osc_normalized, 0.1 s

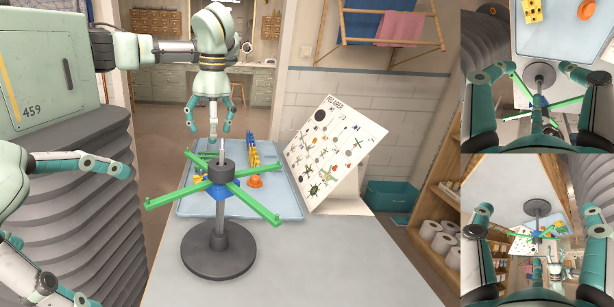R 349 -233 268, 18 55 -81, -70 65 29, 142, tips 0 -82 147, 71 41 146, -71 41 146. L 370 188 241, 0 -1 -100, 62 79 -1, 78, tips 0 47 146, 40 -24 146, -40 -23 146. Base. Camera 553 -400 471, -19 88 -43, 97 24 5

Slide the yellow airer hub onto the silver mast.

[0.000, 0.000, 0.000, 0.000, 0.000, 0.000, -1.00, 0.000, 0.000, 0.000, 0.000, 0.000, 0.000, 0.000, 0.000, 0.000, -0.051, 0.108, -0.139, 0.007, -0.004, -0.089, -0.09, 0.000, 0.000, 0.000, 0.000, 0.000, 0.000, 0.000, 0.000, 0.000, 0.000, 0.000, 0.000]
